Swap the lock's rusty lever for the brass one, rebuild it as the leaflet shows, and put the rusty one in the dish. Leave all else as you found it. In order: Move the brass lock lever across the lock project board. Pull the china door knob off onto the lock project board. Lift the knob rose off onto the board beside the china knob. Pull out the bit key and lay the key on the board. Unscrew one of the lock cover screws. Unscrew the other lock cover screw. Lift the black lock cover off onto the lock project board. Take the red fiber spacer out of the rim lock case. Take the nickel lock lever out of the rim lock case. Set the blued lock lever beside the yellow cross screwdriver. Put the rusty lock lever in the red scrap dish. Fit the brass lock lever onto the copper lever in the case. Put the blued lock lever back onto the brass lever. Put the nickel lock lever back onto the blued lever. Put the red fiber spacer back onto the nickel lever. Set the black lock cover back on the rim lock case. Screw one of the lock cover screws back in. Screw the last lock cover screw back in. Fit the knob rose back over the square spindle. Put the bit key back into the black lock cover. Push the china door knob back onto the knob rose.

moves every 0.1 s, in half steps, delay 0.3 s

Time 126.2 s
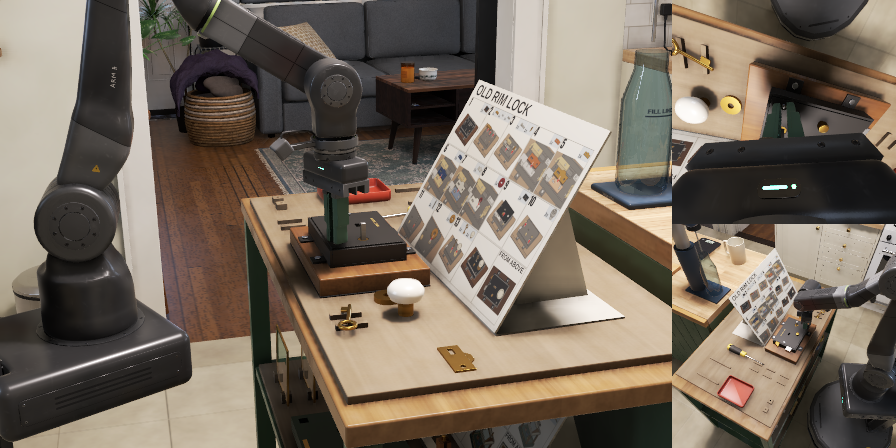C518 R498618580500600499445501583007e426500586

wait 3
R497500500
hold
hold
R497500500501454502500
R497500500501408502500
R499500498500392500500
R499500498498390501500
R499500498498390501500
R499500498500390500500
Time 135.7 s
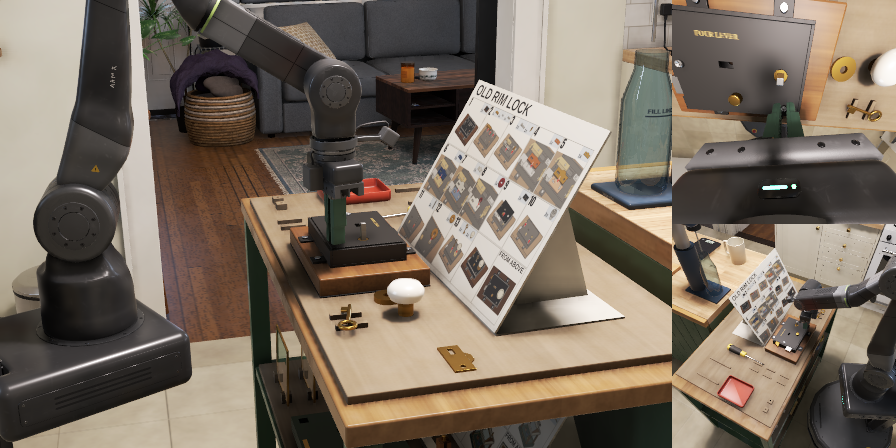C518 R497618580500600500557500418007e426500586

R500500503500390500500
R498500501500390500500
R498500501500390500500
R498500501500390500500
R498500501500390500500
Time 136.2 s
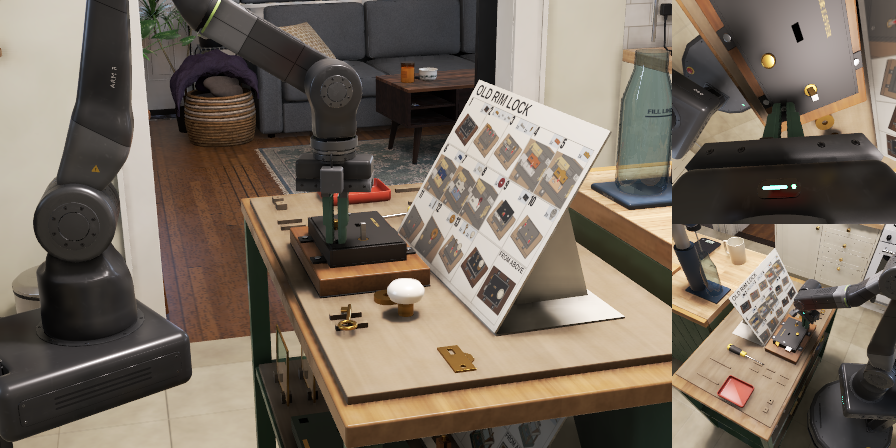C518 R498618580500600499600500508007e426500586

R498500501500390500500
R498500501500398500510
R498500501500436500507
R498500501500476500500
hold
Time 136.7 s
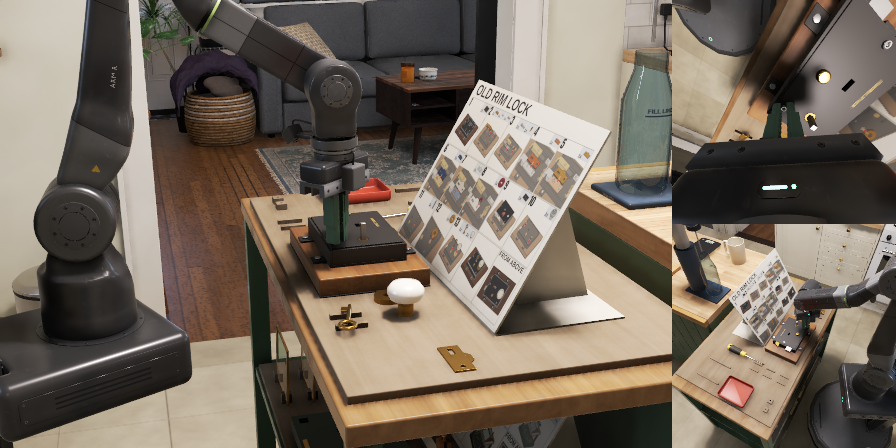C518 R498618580500600499544500590007e426500586

hold
hold
hold
hold
R497500500500548500500
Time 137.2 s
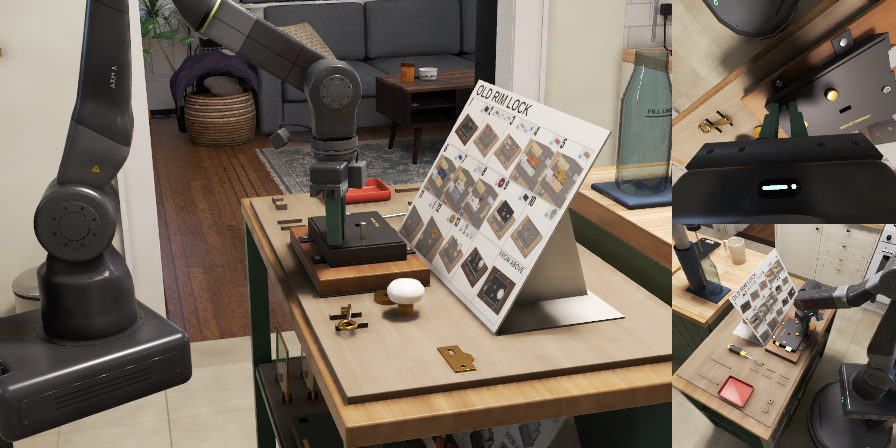C518 R498618580500600499526500597014e426500586

R497500500500594500500
R500500500500608500500
R500498500500610500500
R498498501502610499500
R498500501502610499500
R497500500500610500500
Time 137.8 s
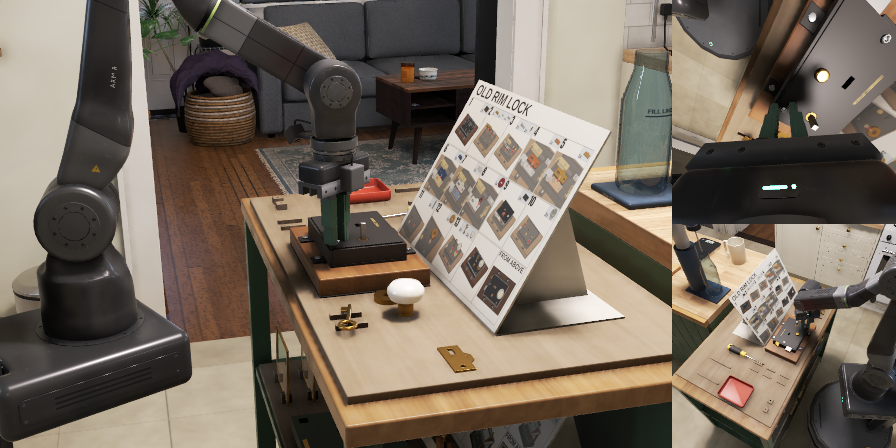C518 R498618580500600499580500561014e427500586

R500500500500610500500
R498498501500610500500
R498498501500610500500
R498500501500610500500
R500500500500610500500
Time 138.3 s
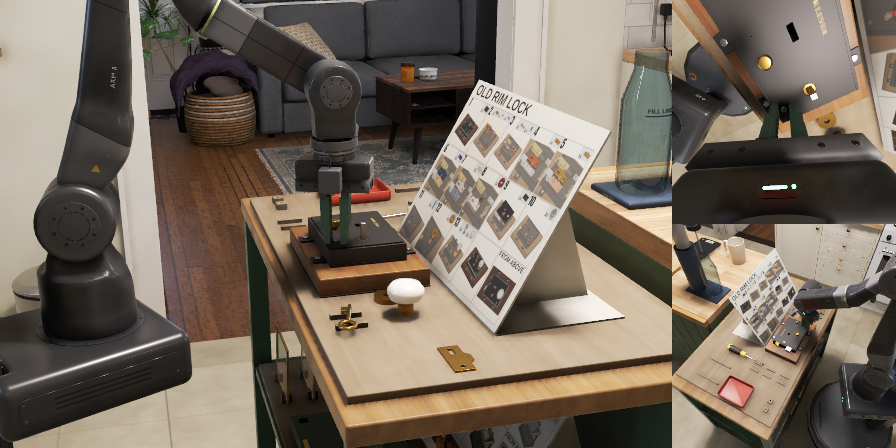C518 R498618580500600500592500461014e426500586

R499500498500610500500
R497498500500610500500
R498498501500610500500
R498500501500610500500
R498500501500610500500
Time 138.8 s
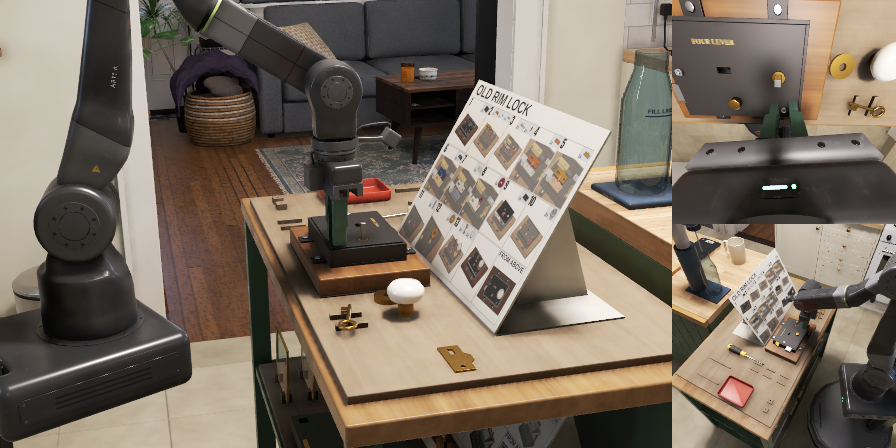C518 R498618580500600500513500401014e426500586

R499500498499610498500
R499498498500610497500
R498498501502610499500
R498498501500610500500
R498500501500610500500
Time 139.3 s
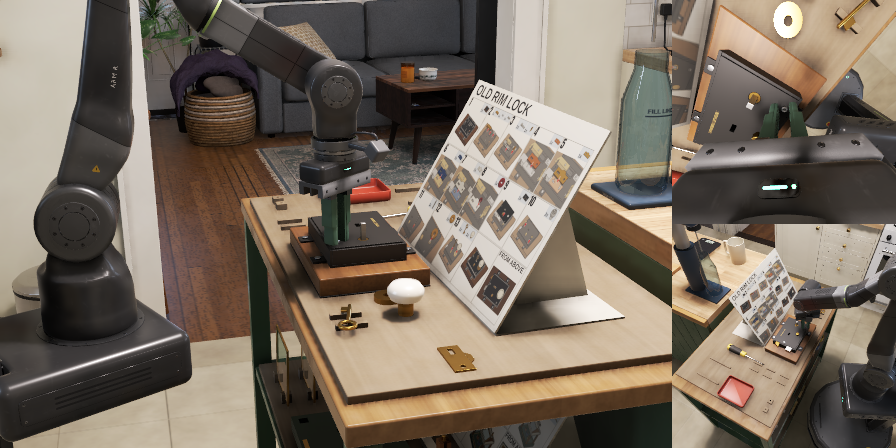C518 R498618580500600499421499439014e426500586

R498500501500610500500
R499500498500610500500
R500500500499610498500
R498498501500602497500
R498498501502562499500
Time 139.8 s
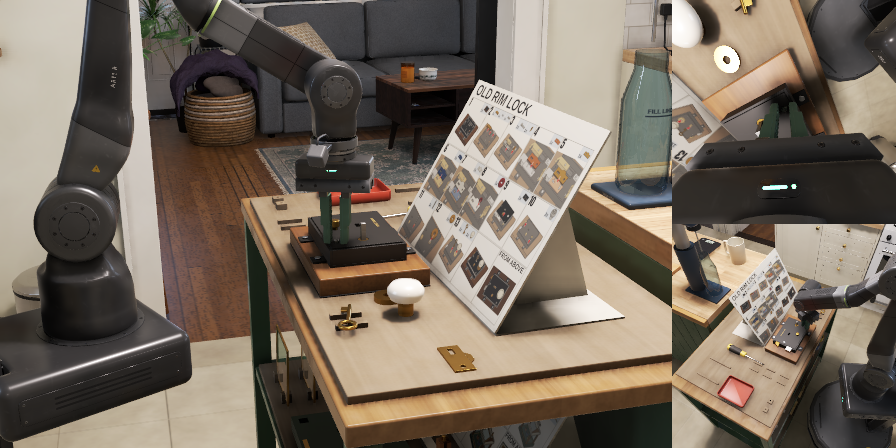C518 R498618580500600500408500538014e427500586

R499498498500522500500
hold
R498500501500500500486
hold
hold
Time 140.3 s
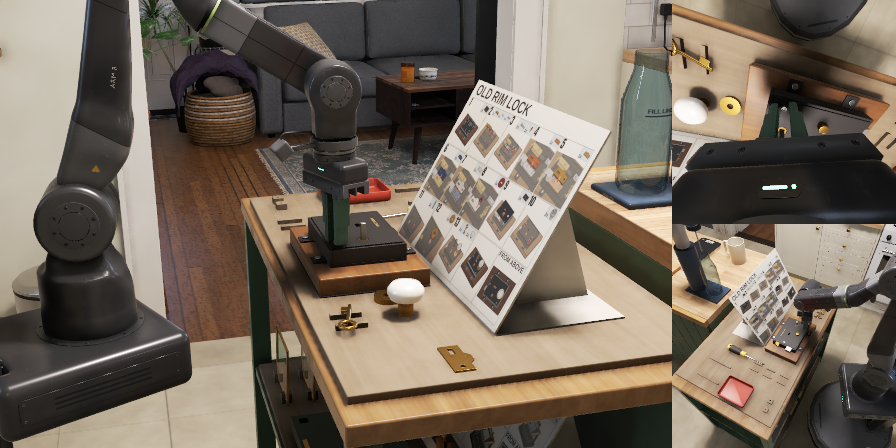C518 R498618580500600500445500584014e426500586

hold
hold
hold
R497500500500452500500
R497500500500406500500
R497500500500392500500
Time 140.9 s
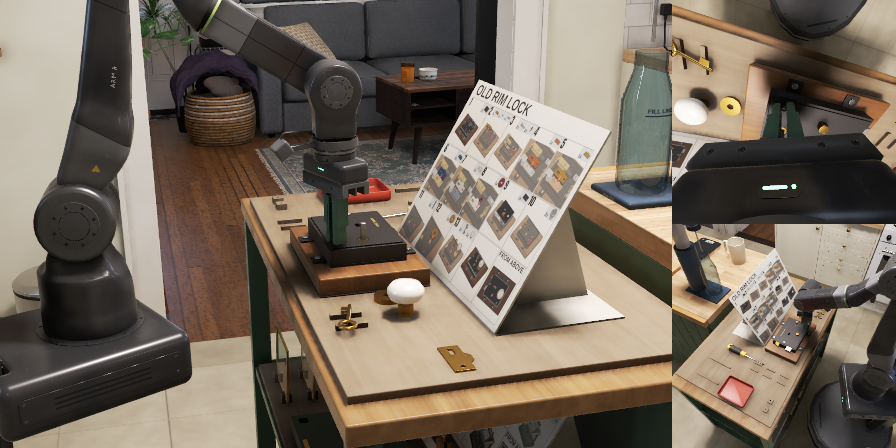C518 R498618580500600500445500584007e426500586

R499500498500390500500
R499500498498390501500
R499500498498390501500
R500500500500390500500
R500500500500390500500
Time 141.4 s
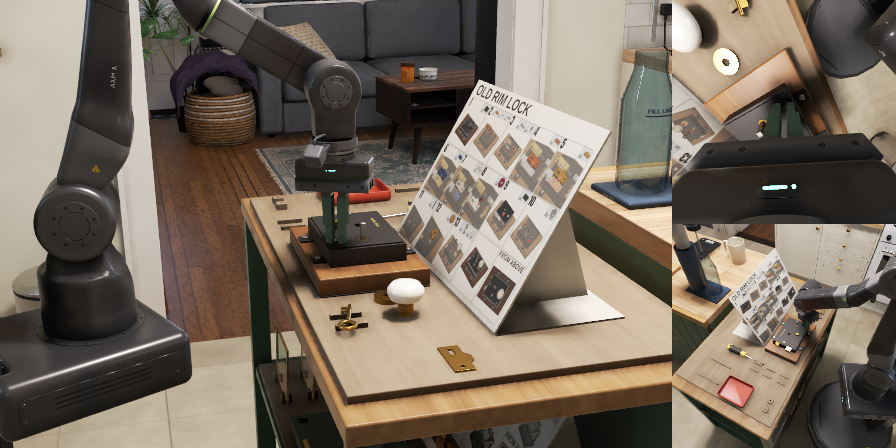C518 R498618580500600500400500502007e426500586

R500500500500390500500
R500500500500390500500
R500500500500390500500
R500500500500390500500
R500500500499390498500
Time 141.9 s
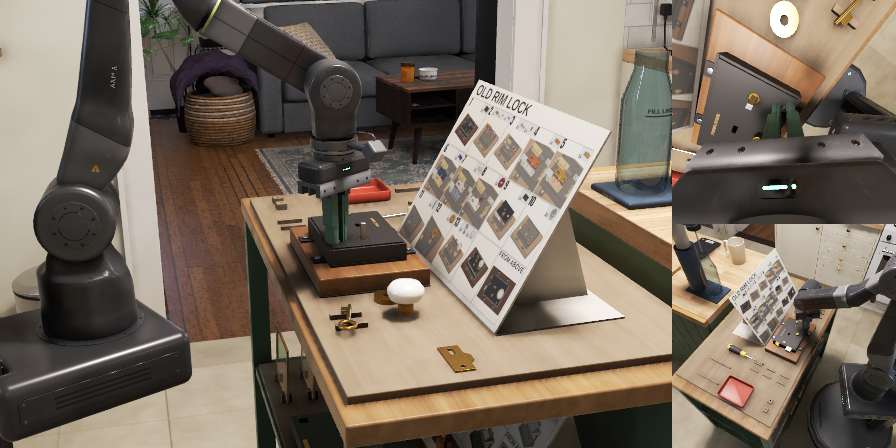C518 R497618580500600500448500415007e426500586

R500500500499390498500
R500500500500390500500
R500500500500390500500
R500500500500390500500
R500500500500390500500
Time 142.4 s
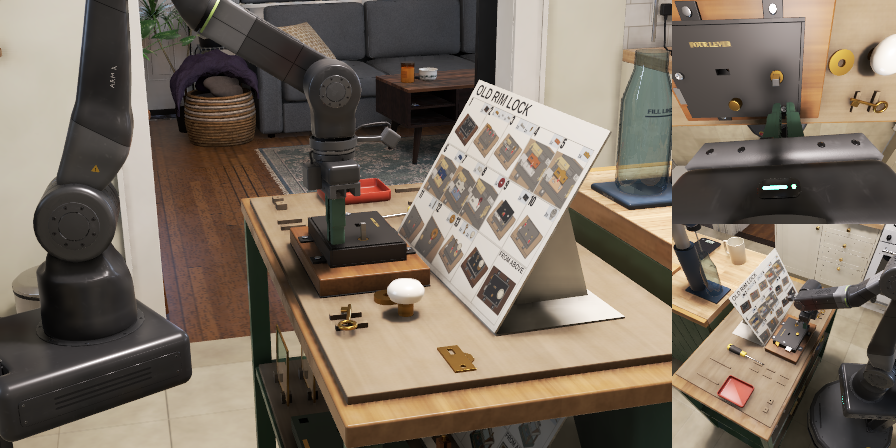C518 R497618580500600500548500412007e426500586

R500500500500390500500
R498500501500388500500
R498500501499388498500
R498500501500390500500
R498500501500390500500
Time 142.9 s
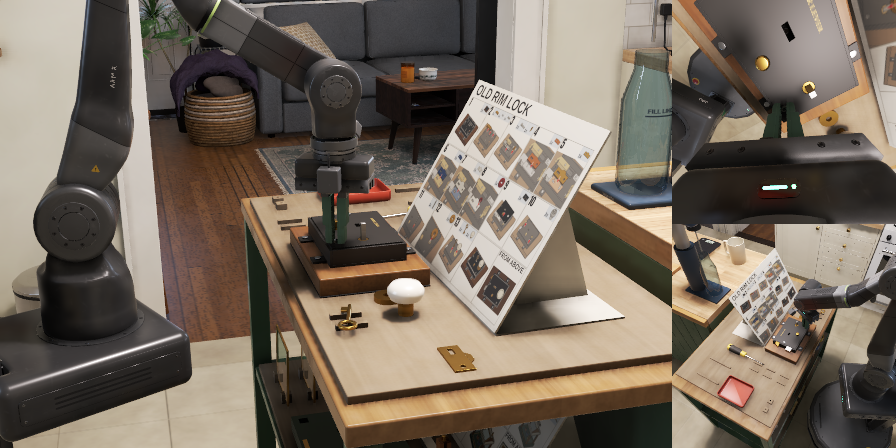C518 R498618580500600500600500497007e426500586

R498500501500390500500
R498502501500390500500
R498502501500398500510
R498502501500436500507
hold
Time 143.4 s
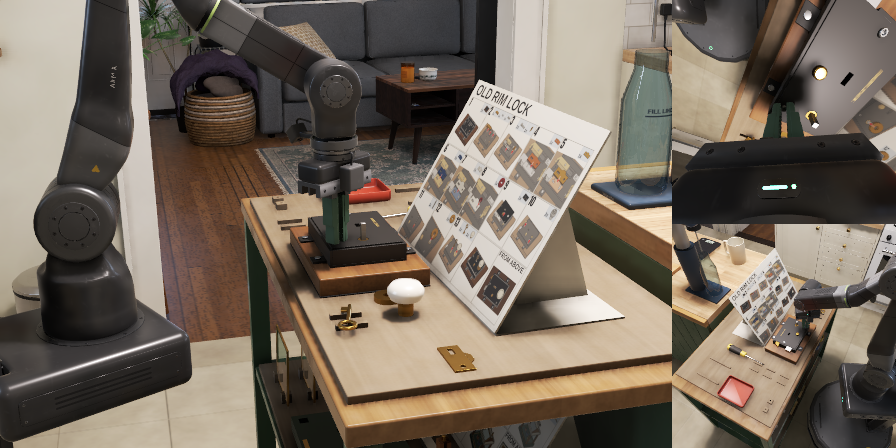C518 R498618580500600500561500579007e426500586

hold
R500498500500500500500
hold
hold
R497500500
hold
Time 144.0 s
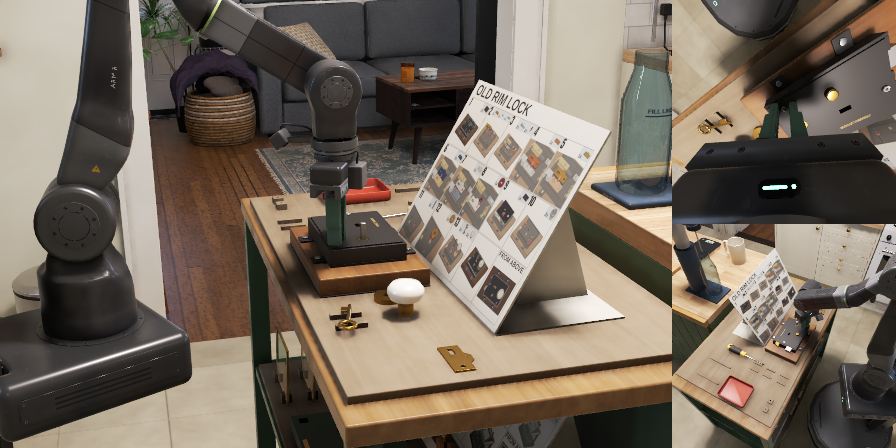C518 R498618580500600500526500597014e427500586

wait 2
R498498501500546500500
R498498501500592500500
R500498500500608500500
R500500500500610500500
R497500500500612500500
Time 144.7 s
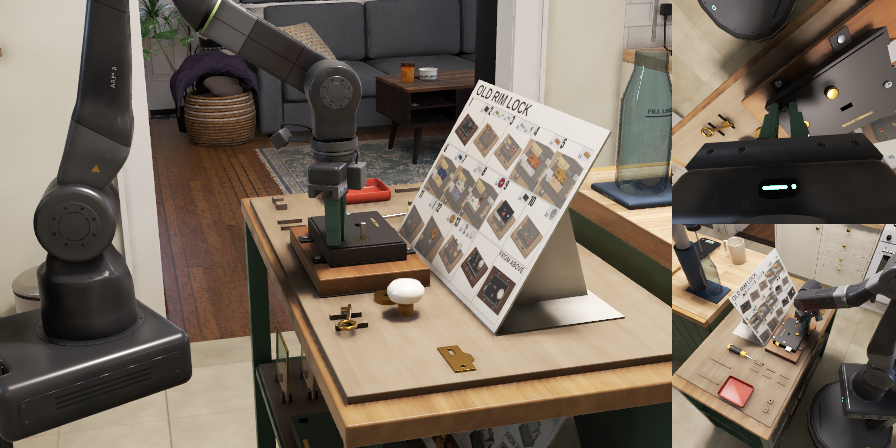C518 R498618580500600500548500588014e426500586

R497500500500610500500
R498498501499610498500
R498500501500610500500
R498500501500610500500
R500500500500610500500
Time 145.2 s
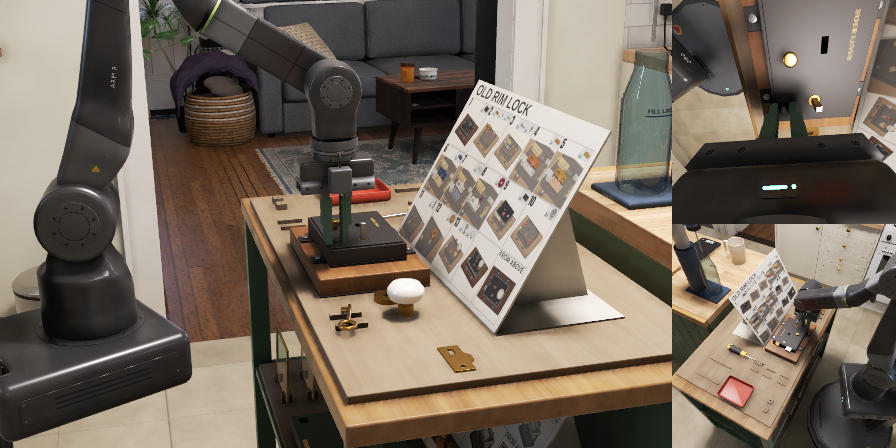C518 R498618580500600500600500502014e426500586

R500498500500610500500
R499498498500610500500
R497500500500610500500
R498500501500610500500
R498498501500610500500
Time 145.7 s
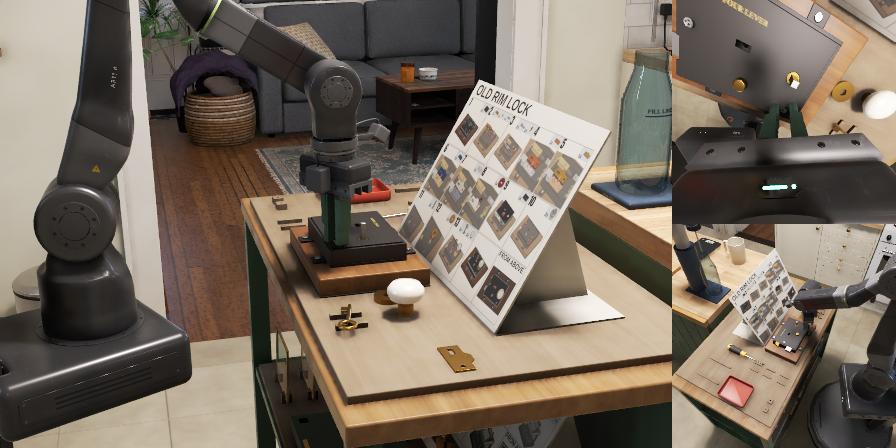C518 R498618580500600500552500415014e427500586

R498498501499610498500
R498500501500610497500
R500500500502610499500
R499498498500610500500
R497498500500610500500
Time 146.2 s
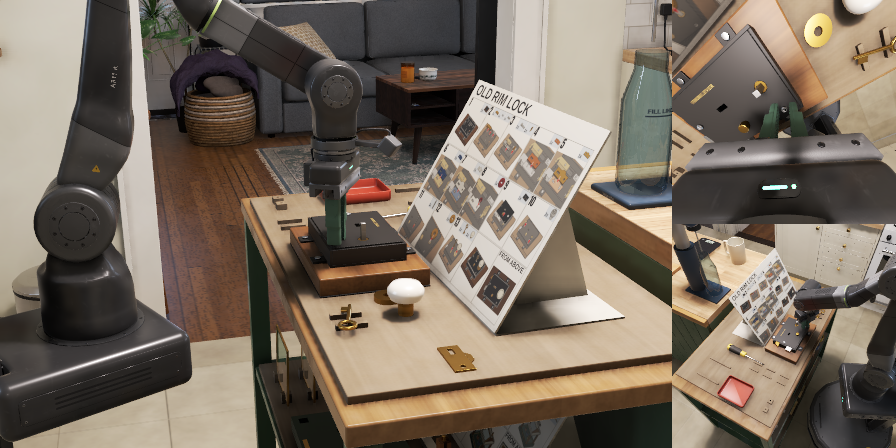C518 R498618580500600499452499412014e426500586

R498500501500610500500
R500500500502610499500
R500500500502610499500
R497498500500610500500
R498498501500610500500
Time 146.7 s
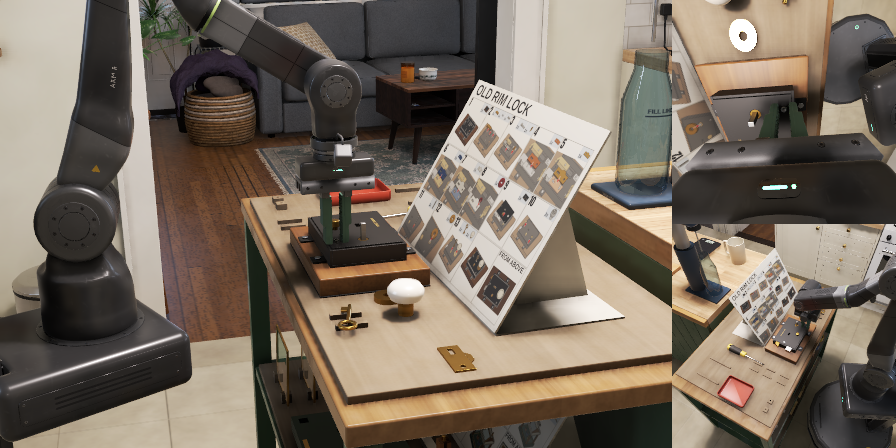C518 R498618580500600500400500497014e427500586

R498500501499602498500
R498500501499564498500
R498498501500522500500
R499498498
R499500498500500500486
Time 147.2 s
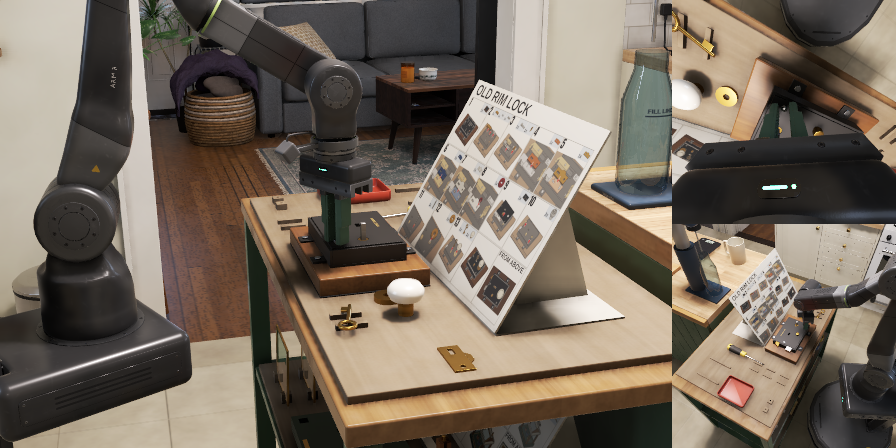C518 R498618580500600499442501581014e426500586

hold
hold
hold
hold
hold
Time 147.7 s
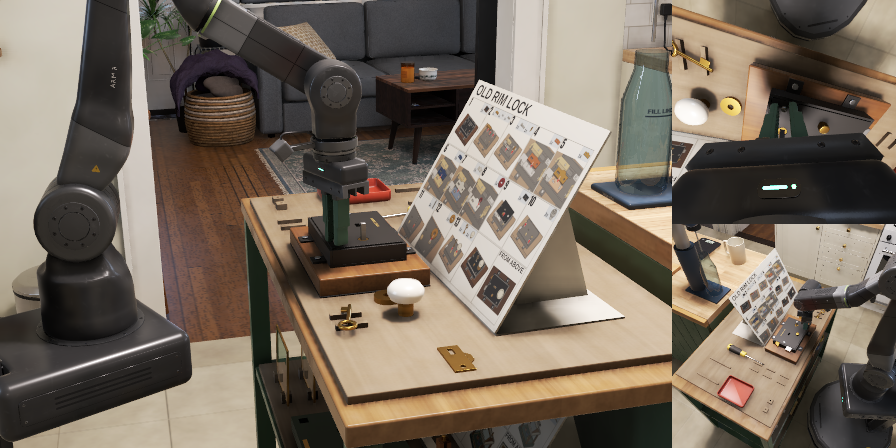C518 R498618580500600500445500584014e426500586

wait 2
R498498501500452500500
R498498501500406500500
R500498500500392500500
R500498500500390500500
R500498500500390500500
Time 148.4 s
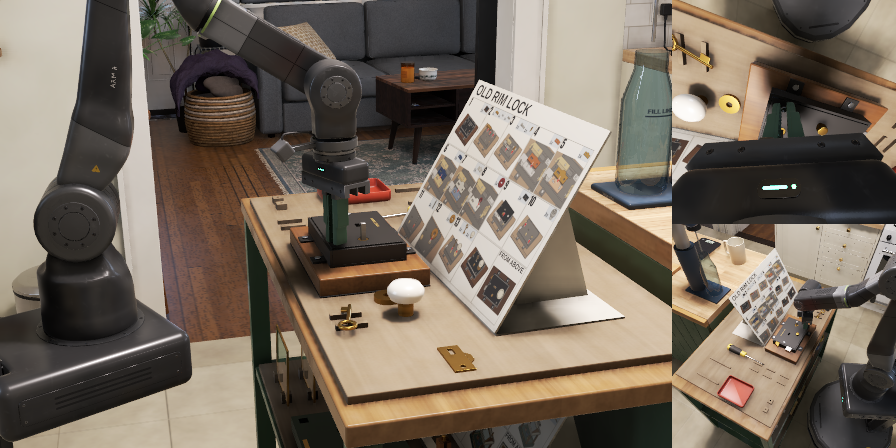C518 R498618580500600500426500568008e426500586

R500498500500390500500
R500498500500390500500
R500500500500390500500
R500500500500390500500
R500500500500390500500
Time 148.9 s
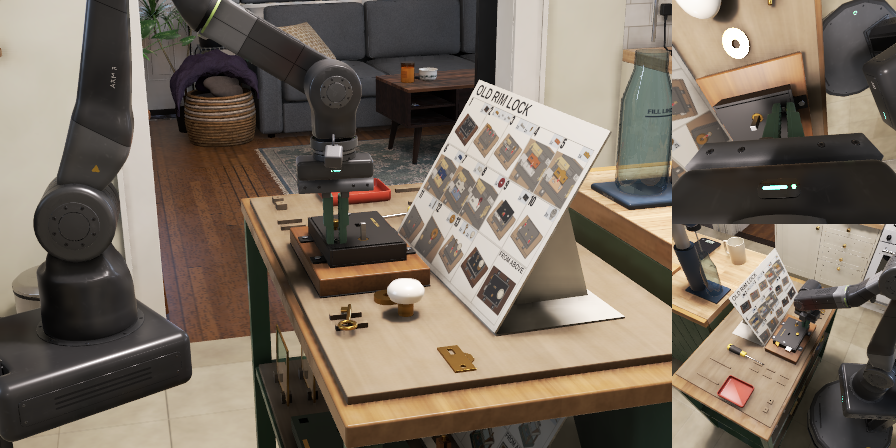C518 R498618580500600500404500471008e426500586

R500500500500390500500
R500500500500390500500
R500500500499390498500
R500500500499390498500
R500500500500390500500
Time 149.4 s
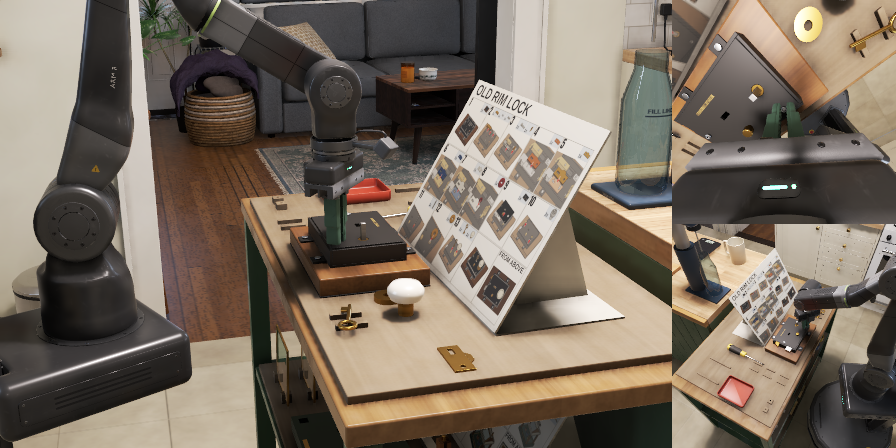C518 R497618580500600500477500403008e427500586

R500500500500390500500
R500500500500388500500
R500500500500388500500
R500500500499390498500
R500500500499390498500
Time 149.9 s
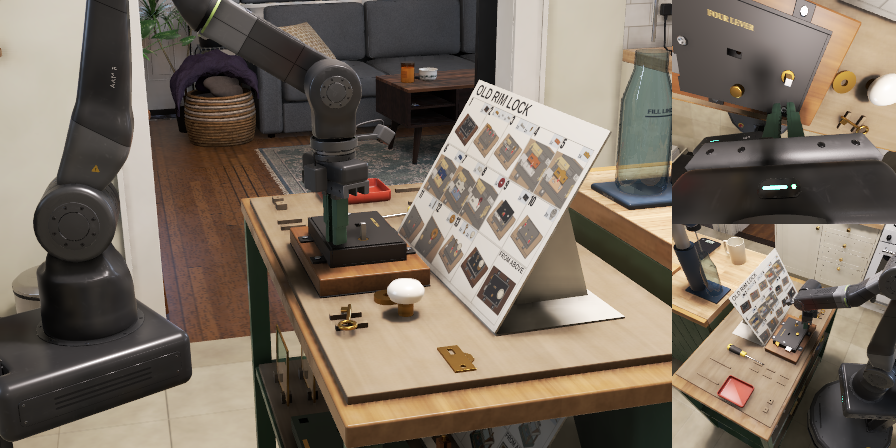C518 R497618580500600500572500431008e427500586

R498500501500390500500
R498500501500390500500
R498500501500390500500
R498500501500390500500
R500500500500390500500
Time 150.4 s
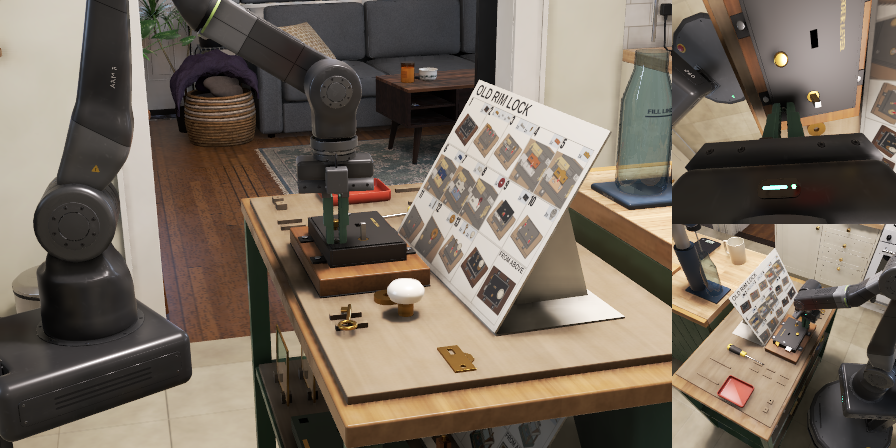C518 R498618580500600500596500528008e426500586

R500500500500398500510
R500500500500436500507
hold
R498500501500496500500
hold
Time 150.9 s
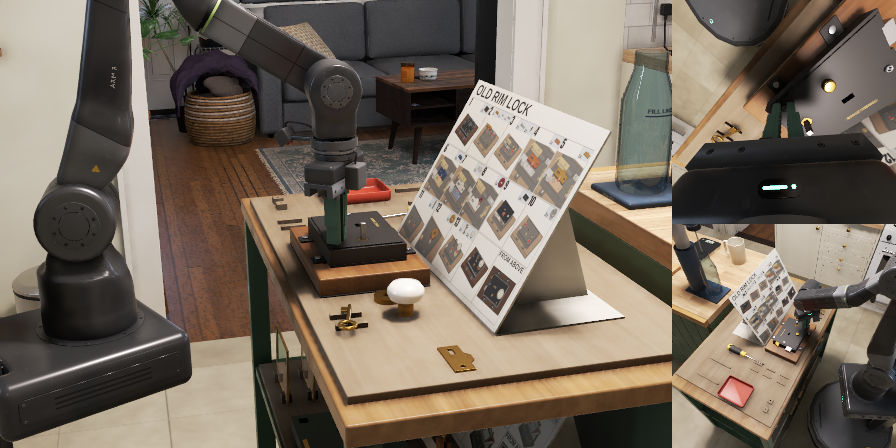C518 R498618580500600500530500595008e427500586

hold
hold
hold
R499498498500546500500
R499498498499594498500
R498500501499610498500
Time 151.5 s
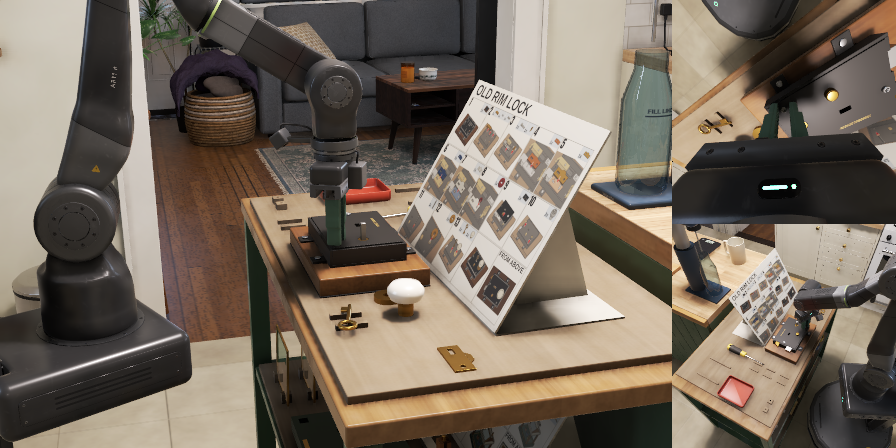C518 R498618580500600500526500597015e427500586

R498500501500610500500
R500500500502610499500
R500500500502610499500
R497498500500610500500
R498498501500610500500
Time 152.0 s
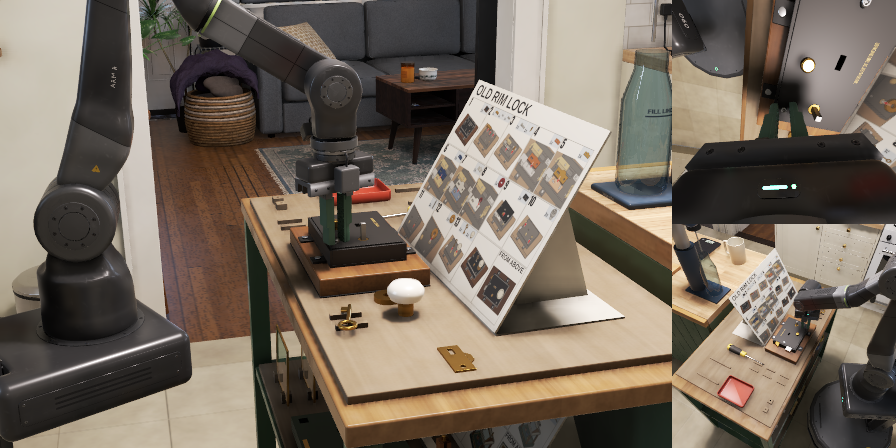C518 R498618580500600500594500533015e426500586

R498500501500610500500
R498500501500610500500
R498500501500610500500
R499498498500610500500
R499498498500610500500
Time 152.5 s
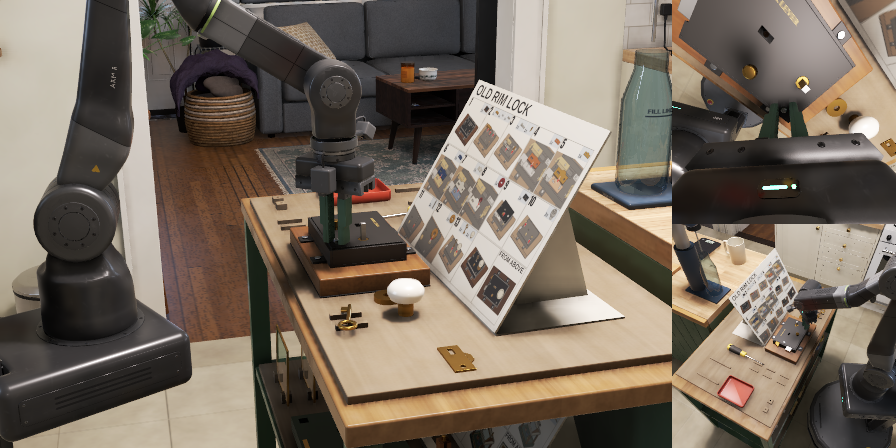C518 R498618580500600500576500435015e426500586

R498498501500610500500
R498500501500610500500
R498500501502610499500
R500500500500610497500
R499498498500610500500
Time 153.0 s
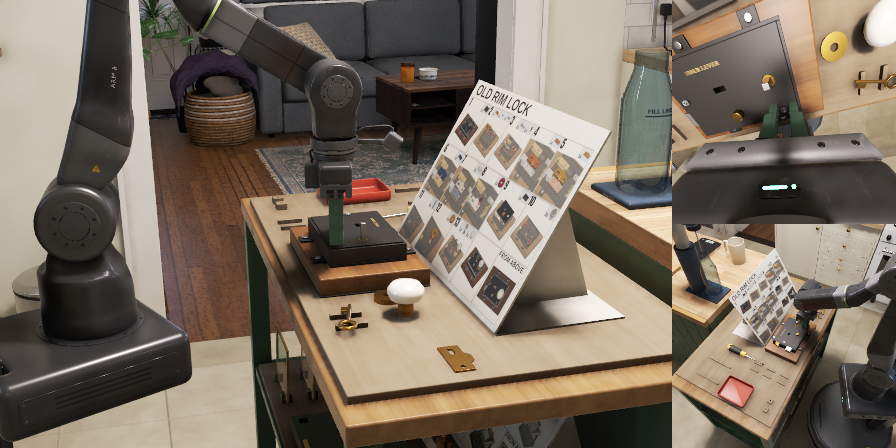C518 R498618580500600499481499402015e427500586

R498498501500610500500
R498500501500610500500
R498500501500610500500
R499500498500610500500
R497498500500610497500
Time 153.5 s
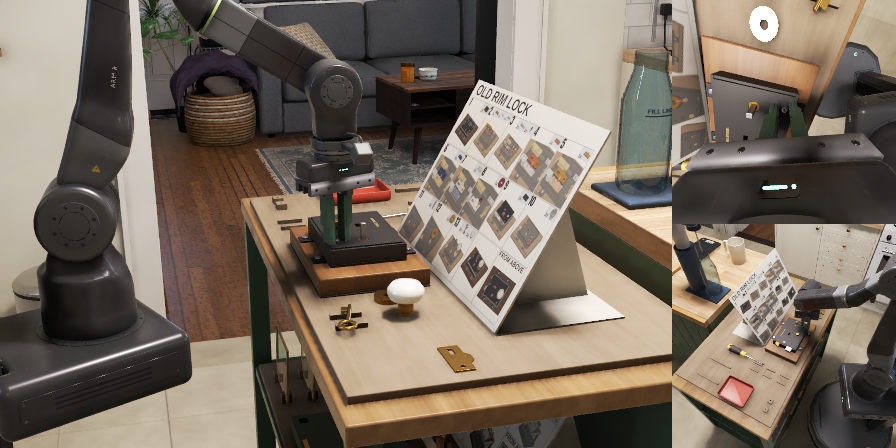C518 R498618580500600500406500467015e427500586

R498498501500602497500
R498498501500562500500
R500500500500522500500
hold
R497500500500500500485
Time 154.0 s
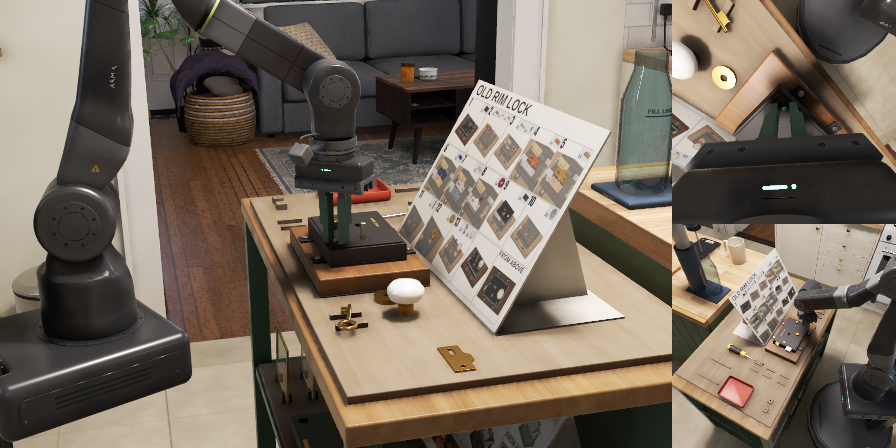C518 R498618580500600500415500553015e426500586

hold
hold
hold
hold
hold
hold
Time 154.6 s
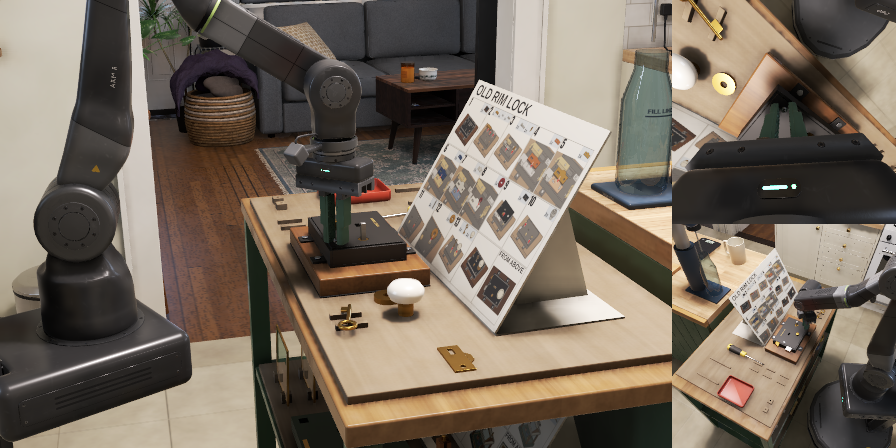C518 R497618580500600500416500554008e426500586

hold
R500498500500452500500
R500498500500406500500
R498498501500392500500
R498498501500392500500
R498498501500390500500
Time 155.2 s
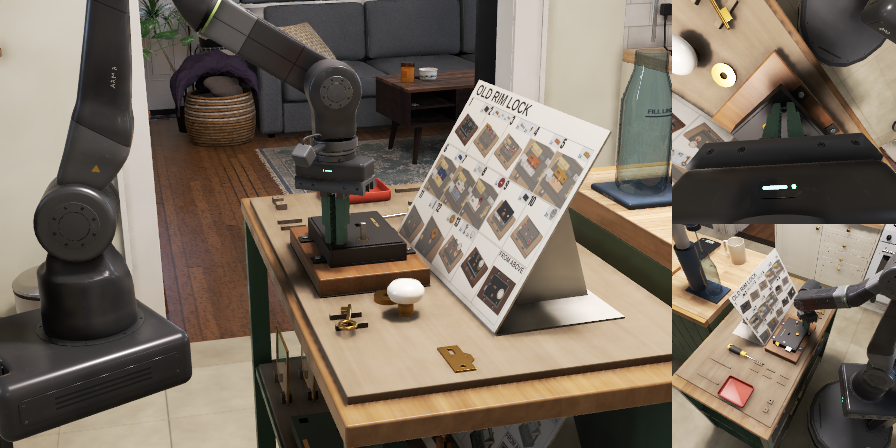C518 R498618580500600500402500522008e426500586

R498498501500390500500
R498498501500390500500
R498498501500390500500
R498498501500390500500
R498498501500390500500
